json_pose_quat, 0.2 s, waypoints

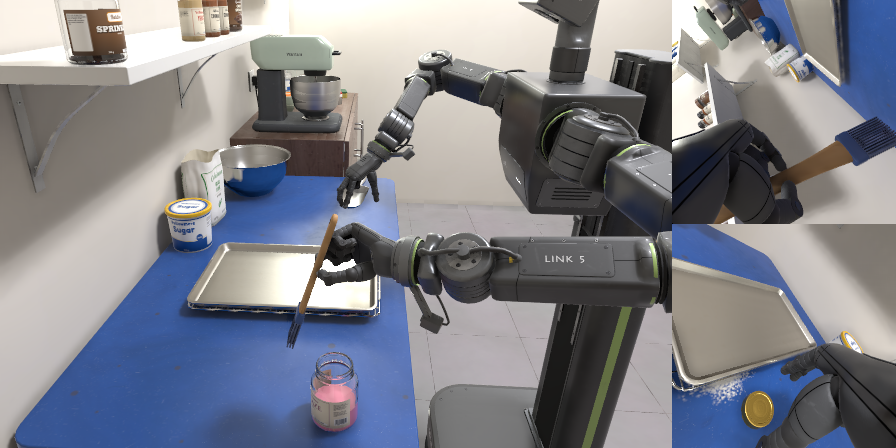R 439 -160 131, 2 0 -100, 87 49 2, 80, tips 13 -7 104, 20 84 106, 5 86 105, -8 34 55, -18 33 49. L 487 417 262, 95 27 -16, -28 96 -4, 6, tips 14 -26 91, 15 -51 91, 5 -38 53, -8 -37 47, -18 -35 43. Camera 414 1000 599, 7 -91 -42, -100 -7 0
{"right": {"position": [0.439, -0.160, 0.131], "rotation": [0.011, 0.504, 0.864, 0.006], "gripper": 0.080, "thumb": [0.013, -0.007, 0.104], "index": [0.020, 0.084, 0.106], "middle": [0.005, 0.086, 0.105], "ring": [-0.008, 0.034, 0.055], "little": [-0.018, 0.033, 0.049]}, "left": {"position": [0.487, 0.417, 0.262], "rotation": [0.645, -0.123, 0.750, 0.077], "gripper": 0.006, "thumb": [0.014, -0.026, 0.091], "index": [0.015, -0.051, 0.091], "middle": [0.005, -0.038, 0.053], "ring": [-0.008, -0.037, 0.047], "little": [-0.018, -0.035, 0.043]}}

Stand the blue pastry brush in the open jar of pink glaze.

{"right": {"gripper": 0.079, "thumb": [0.013, -0.007, 0.105], "index": [0.020, 0.086, 0.105]}, "left": {"position": [0.466, 0.419, 0.250], "rotation": [0.688, -0.103, 0.713, 0.083], "gripper": 0.000, "thumb": [0.015, -0.032, 0.088], "index": [0.016, -0.047, 0.089]}}
